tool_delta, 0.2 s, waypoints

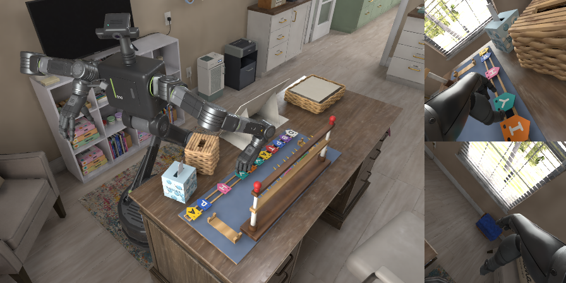R -512 689 953, 0 100 1, -43 0 -90, 96, tips 15 -12 123, 21 106 124, 4 106 125, -13 107 122, -28 104 102. L 132 999 1055, -7 99 7, 69 0 72, 31, tips 15 -15 125, 15 -78 125, 6 -43 74, -10 -40 66, -21 -39 59. Base. Camera 1838, -1 62 78, 100 1 0

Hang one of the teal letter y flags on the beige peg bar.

R500500500 L505499503500504500501t500500500i500500500m500500500r500500499l500500500 B500500500
